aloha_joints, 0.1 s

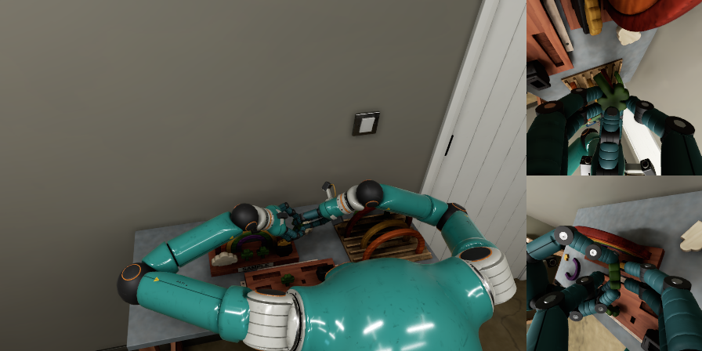R joints 66 40 -42 128 -121 72 -16, 410 53 171, 33 67 -66, 37 -74 -57, 24, tips 0 -21 145, 12 20 147, -12 20 147. L joints 58 72 -41 134 -102 45 65, 412 68 169, 35 -72 -60, 89 4 46, 27, tips 0 23 145, 12 -22 147, -12 -22 146. Torso joints 472. Base. Camera -372 332 1016, 76 -16 -63, -21 -98 -1
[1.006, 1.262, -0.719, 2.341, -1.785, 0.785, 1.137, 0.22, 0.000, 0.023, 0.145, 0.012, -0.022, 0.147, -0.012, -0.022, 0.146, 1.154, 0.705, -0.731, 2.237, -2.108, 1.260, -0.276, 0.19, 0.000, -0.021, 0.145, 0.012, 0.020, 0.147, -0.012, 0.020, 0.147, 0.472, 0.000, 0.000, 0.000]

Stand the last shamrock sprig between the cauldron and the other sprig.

[1.006, 1.262, -0.719, 2.341, -1.785, 0.785, 1.137, 0.10, 0.000, 0.012, 0.142, 0.012, -0.013, 0.144, -0.012, -0.014, 0.144, 1.152, 0.691, -0.746, 2.224, -2.129, 1.255, -0.275, 0.13, 0.000, -0.017, 0.145, 0.012, 0.015, 0.147, -0.012, 0.015, 0.147, 0.472, 0.000, 0.000, 0.000]
